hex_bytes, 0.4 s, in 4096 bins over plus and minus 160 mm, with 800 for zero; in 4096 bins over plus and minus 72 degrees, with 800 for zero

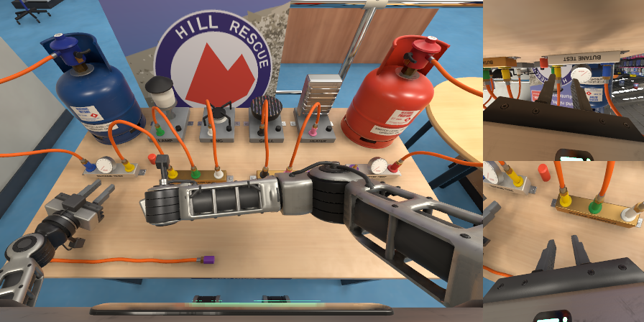R -189 497 236, -27 84 47, 88 2 47, 31. L -407 521 281, 16 34 93, -94 -25 25, 31. Base. Head 0 54. Camera 1323, 0 81 58, 100 0 0

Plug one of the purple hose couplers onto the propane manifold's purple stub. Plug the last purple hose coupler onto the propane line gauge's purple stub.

5CA6965A97EF64781DB0C8758946607CA94EA2FB09800800800800800
